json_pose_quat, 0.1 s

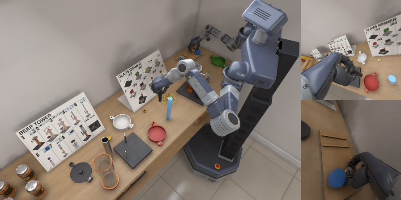R 477 -556 31, 0 0 -100, 88 47 0, 37, tips 15 20 124, 24 72 126, 6 73 126, -10 40 66, -22 39 60. L 416 379 381, 0 0 -100, -97 -25 0, 15, tips 15 -31 124, 24 -61 125, 7 -62 125, -10 -43 56, -22 -42 51. Base. Camera 129 1087 1196, 29 -59 -76, -90 -44 0
{"right": {"position": [0.477, -0.556, 0.031], "rotation": [0.002, -0.514, -0.858, 0.001], "gripper": 0.037, "thumb": [0.015, 0.020, 0.124], "index": [0.024, 0.072, 0.126], "middle": [0.006, 0.073, 0.126], "ring": [-0.010, 0.040, 0.066], "little": [-0.022, 0.039, 0.060]}, "left": {"position": [0.416, 0.379, 0.381], "rotation": [0.000, -0.791, 0.611, -0.001], "gripper": 0.015, "thumb": [0.015, -0.031, 0.124], "index": [0.024, -0.061, 0.125], "middle": [0.007, -0.062, 0.125], "ring": [-0.010, -0.043, 0.056], "little": [-0.022, -0.042, 0.051]}, "base": [0.000, 0.000, 0.000]}

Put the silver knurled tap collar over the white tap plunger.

{"right": {"position": [0.477, -0.556, 0.026], "rotation": [0.002, -0.513, -0.858, 0.001], "gripper": 0.038, "index": [0.024, 0.073, 0.126], "little": [-0.021, 0.040, 0.059]}, "left": {"gripper": 0.001, "thumb": [0.019, -0.064, 0.109], "index": [0.021, -0.044, 0.119], "middle": [0.005, -0.045, 0.117], "little": [-0.021, -0.042, 0.051]}}
